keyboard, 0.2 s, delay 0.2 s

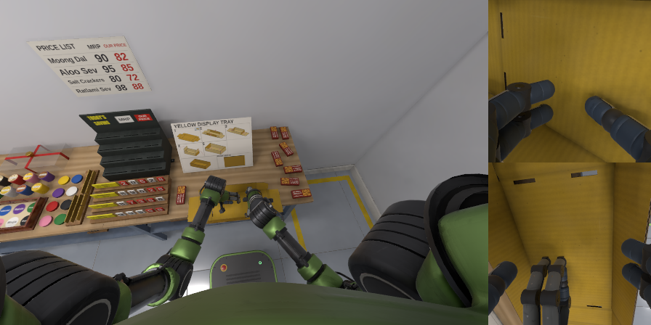R 19 843 292, -20 96 19, 6 21 -98, 89, tips 0 -54 146, 12 51 148, -12 53 148. L -54 915 327, 55 83 9, -82 56 -11, 26, tips 0 22 146, 12 -21 147, -12 -21 147. Base. Camera 945, 0 85 53, 100 0 0

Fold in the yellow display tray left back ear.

R> z37 index 0 3 -2 middle 0 4 -3 L> z28
